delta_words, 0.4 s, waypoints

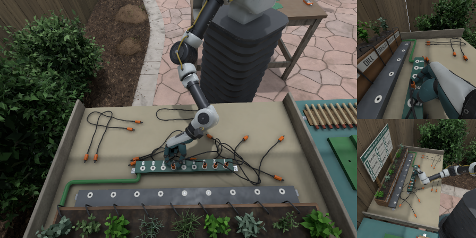R -50 706 266, -12 75 -65, -98 0 18, 11, tips 18 30 124, 15 66 125, 7 45 63, -10 42 57, -22 41 52. Base. Camera 758, -4 83 56, 100 4 0

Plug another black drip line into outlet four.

R right 9 up 42 away 43 tipaway 0 open 5t497496500i500503500m500498507r501497507l501498505 B500500500
